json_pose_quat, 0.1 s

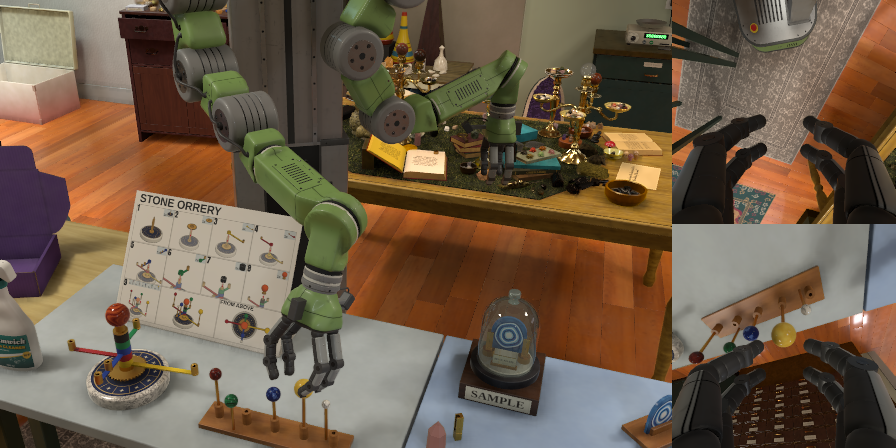R 605 -93 147, 24 -30 -93, 78 62 0, 44, tips 18 -30 146, 18 30 146, -18 30 147, -18 -30 146. L 23 480 194, 0 0 -100, -98 18 0, 40, tips 18 28 147, 18 -28 147, -18 -28 147, -18 28 146. Base. Camera 1429 -202 847, -87 18 -46, 20 98 0
{"right": {"position": [0.605, -0.093, 0.147], "rotation": [0.174, 0.427, 0.883, -0.083], "gripper": 0.044, "thumb": [0.018, -0.030, 0.146], "index": [0.018, 0.030, 0.146], "middle": [-0.018, 0.030, 0.147], "ring": [-0.018, -0.030, 0.146]}, "left": {"position": [0.023, 0.480, 0.194], "rotation": [0.001, 0.639, -0.769, 0.001], "gripper": 0.040, "thumb": [0.018, 0.028, 0.147], "index": [0.018, -0.028, 0.147], "middle": [-0.018, -0.028, 0.147], "ring": [-0.018, 0.028, 0.146]}, "base": [0.000, 0.000, 0.000]}

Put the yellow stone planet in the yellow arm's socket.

{"right": {"position": [0.604, -0.093, 0.132], "rotation": [0.174, 0.428, 0.883, -0.082], "middle": [-0.018, 0.030, 0.146]}, "left": {"index": [0.018, -0.028, 0.146], "middle": [-0.018, -0.028, 0.146]}}
